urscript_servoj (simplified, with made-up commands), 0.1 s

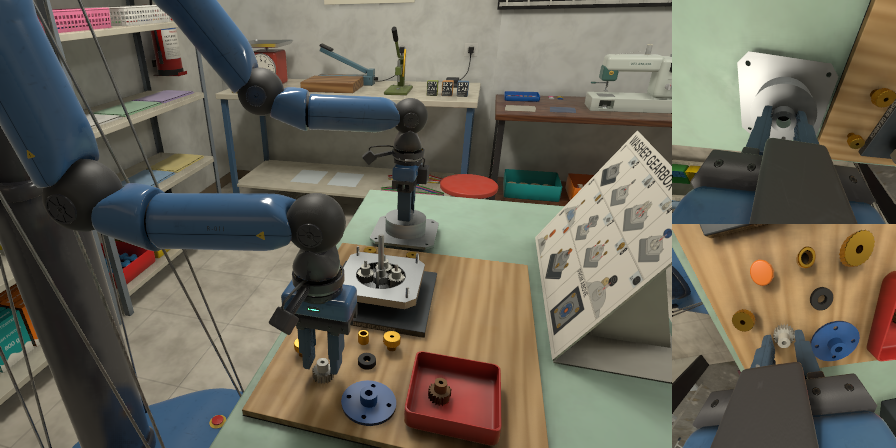R joints 3 6 86 0 -93 -83, 475 -234 886, 0 0 -100, 99 -16 0, 31. L joints 4 28 59 0 -86 -16, 597 248 905, 0 0 -100, -21 -98 0, 34. Torso joints 825. Base. Camera 577 -752 1367, -13 89 -44, 99 13 -3
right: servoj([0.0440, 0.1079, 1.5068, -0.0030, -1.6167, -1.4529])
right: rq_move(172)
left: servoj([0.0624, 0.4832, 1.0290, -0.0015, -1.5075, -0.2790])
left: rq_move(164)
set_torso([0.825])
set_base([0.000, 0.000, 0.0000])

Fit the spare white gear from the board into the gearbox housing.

right: servoj([0.0439, 0.1084, 1.4951, -0.0030, -1.6023, -1.4527])
right: rq_move(255)
left: servoj([0.0622, 0.4812, 1.0361, -0.0016, -1.5122, -0.2789])
left: rq_move(191)
set_base([0.000, 0.000, -0.0002])
